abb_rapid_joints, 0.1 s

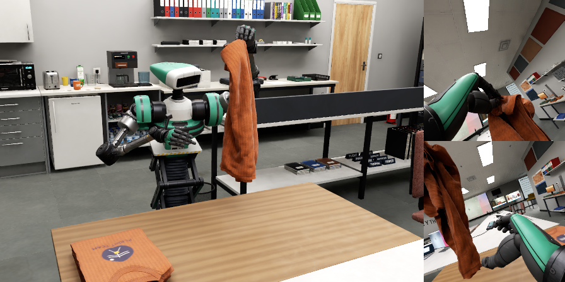R joints 44 41 -35 123 6 -36 103, 588 -49 348, 52 81 -27, 80 -36 47, 78, tips 15 0 124, 21 93 125, 4 93 125, -12 94 122, -28 95 107. L joints -36 147 82 58 114 -15 0, 680 129 781, 83 -46 -32, -27 16 -95, 1, tips 14 -41 124, 22 -55 127, 4 -60 123, -12 -54 120, -28 -52 109. Torso joints 204. Base. Camera 2288 -462 819, -92 28 -26, 28 96 1
T_ROB_R: MoveAbsJ [44.1,41.1,-34.7,122.5,5.7,-35.9,103.2], vmax, fine, tool0;
T_ROB_R: g_MoveTo 78.0;
T_ROB_R: Set_thumb [15.2,0.2,124.4];
T_ROB_R: Set_index [20.9,93.2,125.5];
T_ROB_R: Set_middle [4.1,93.3,125.3];
T_ROB_R: Set_ring [-12.4,94.1,121.6];
T_ROB_R: Set_little [-28.1,94.7,107.1];
T_ROB_L: MoveAbsJ [-36.0,146.6,82.3,58.2,113.7,-14.5,-0.3], vmax, fine, tool0;
T_ROB_L: g_MoveTo 0.9;
T_ROB_L: Set_thumb [13.7,-41.5,124.2];
T_ROB_L: Set_index [22.2,-54.7,126.9];
T_ROB_L: Set_middle [4.3,-60.0,123.4];
T_ROB_L: Set_ring [-12.2,-54.0,119.7];
T_ROB_L: Set_little [-27.8,-51.9,109.5];
Set_torso [203.6];
Set_base [0.0,0.0,0.0];

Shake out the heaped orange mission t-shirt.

T_ROB_R: MoveAbsJ [37.9,31.0,-34.5,124.3,-5.8,-44.1,108.2], vmax, fine, tool0;
T_ROB_R: g_MoveTo 78.2;
T_ROB_R: Set_thumb [15.3,-0.2,124.2];
T_ROB_R: Set_index [21.0,93.3,125.5];
T_ROB_R: Set_middle [4.0,93.2,125.3];
T_ROB_R: Set_ring [-12.5,94.3,121.7];
T_ROB_L: MoveAbsJ [-36.0,146.6,82.4,58.1,113.7,-14.6,-0.4], vmax, fine, tool0;
T_ROB_L: g_MoveTo 0.0;
T_ROB_L: Set_thumb [20.3,-77.0,104.7];
T_ROB_L: Set_index [18.2,-26.9,114.5];
T_ROB_L: Set_middle [4.6,-56.0,121.8];
T_ROB_L: Set_ring [-12.2,-53.8,119.6];
T_ROB_L: Set_little [-27.9,-51.9,109.5];
Set_torso [202.7];
Set_base [-0.1,0.0,0.0];
